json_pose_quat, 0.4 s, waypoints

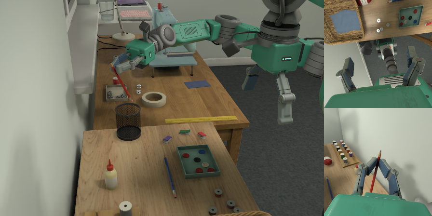R 715 -267 1123, 74 66 -14, 67 -75 2, 7. L 467 76 1164, 0 0 -100, 0 -100 0, 116. Base. Camera 791 543 1458, -21 -84 -50, -97 24 2
{"right": {"position": [0.715, -0.267, 1.123], "rotation": [0.227, -0.703, -0.275, -0.615], "gripper": 0.007}, "left": {"position": [0.467, 0.076, 1.164], "rotation": [0.001, -1.000, 0.000, 0.001], "gripper": 0.116}, "base": [0.000, 0.000, 0.000]}

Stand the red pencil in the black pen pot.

{"right": {"position": [0.711, -0.299, 1.115], "rotation": [0.235, -0.678, -0.246, -0.652], "gripper": 0.005}, "left": {"position": [0.468, 0.076, 1.164]}}
